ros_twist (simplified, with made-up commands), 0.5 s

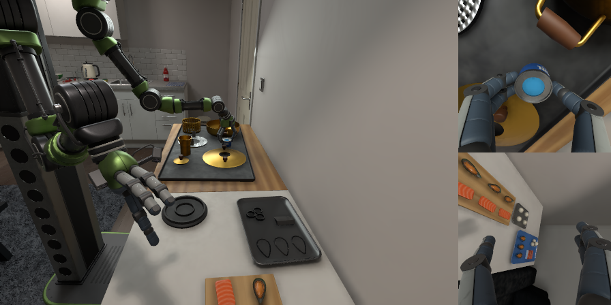R 554 -604 285, 67 -58 -46, 28 -38 88, 126, tips 0 -75 146, 12 74 147, -12 74 147. L 671 366 44, 0 0 -100, 87 50 0, 48, tips 0 32 145, 12 -33 146, -12 -33 146. Camera 664 -884 547, 2 91 -42, 100 0 4

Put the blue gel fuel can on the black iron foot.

right_twist: {linear: {x: 0.000, y: 0.000, z: 0.000}, angular: {x: 0.00, y: 0.00, z: 0.00}}
right_gripper: {position: 0.126}
right_thumb: {thumb_x: 0.000, thumb_y: 0.000, thumb_z: 0.000}
right_index: {index_x: 0.000, index_y: 0.000, index_z: 0.000}
right_middle: {middle_x: 0.000, middle_y: 0.000, middle_z: 0.000}
left_twist: {linear: {x: -0.015, y: -0.064, z: 0.131}, angular: {x: 0.00, y: 0.00, z: -0.09}}
left_gripper: {position: 0.034}
left_thumb: {thumb_x: 0.000, thumb_y: 0.000, thumb_z: 0.000}
left_index: {index_x: 0.000, index_y: 0.000, index_z: 0.000}
left_middle: {middle_x: 0.000, middle_y: 0.000, middle_z: 0.000}
